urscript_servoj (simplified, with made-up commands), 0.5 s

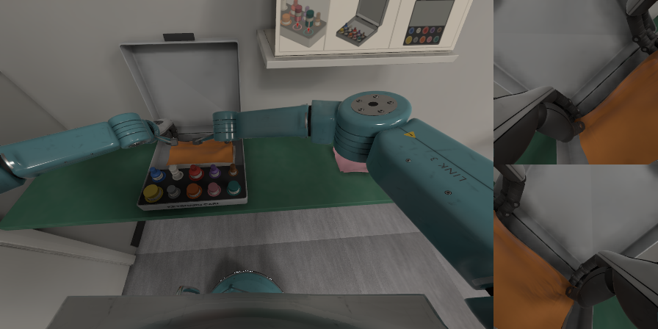R joints 95 -2 -106 72 -140 65 -90, 617 70 42, 15 1 -99, 99 6 15, 0, tips 17 41 122, 22 55 125, 4 55 124. L joints 80 54 -85 104 32 -59 70, 604 269 42, 14 1 -99, -99 -6 -14, 0, tips 17 -43 122, 22 -57 124, 4 -54 124. Torso joints 225. Base. Camera 176 0 489, 59 0 -81, 0 -100 0
right: servoj([1.6588, -0.0327, -1.8477, 1.2586, -2.4409, 1.1372, -1.5765])
right: rq_move(255)
right: set_thumb([0.017, 0.041, 0.122])
right: set_index([0.022, 0.055, 0.125])
right: set_middle([0.004, 0.055, 0.124])
left: servoj([1.3912, 0.9499, -1.4818, 1.8232, 0.5559, -1.0260, 1.2203])
left: rq_move(255)
left: set_thumb([0.017, -0.043, 0.122])
left: set_index([0.022, -0.057, 0.124])
left: set_middle([0.004, -0.054, 0.124])
set_torso([0.225])
set_base([0.000, 0.000, 0.0000])

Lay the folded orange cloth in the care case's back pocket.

right: servoj([1.6588, -0.0344, -1.8502, 1.2534, -2.4490, 1.1333, -1.5736])
right: set_thumb([0.017, 0.052, 0.118])
right: set_index([0.021, 0.046, 0.121])
right: set_middle([0.005, 0.052, 0.123])
left: servoj([1.3893, 0.9488, -1.4793, 1.8216, 0.5450, -1.0225, 1.2246])
left: set_thumb([0.017, -0.053, 0.118])
left: set_index([0.021, -0.048, 0.121])
left: set_middle([0.004, -0.051, 0.123])
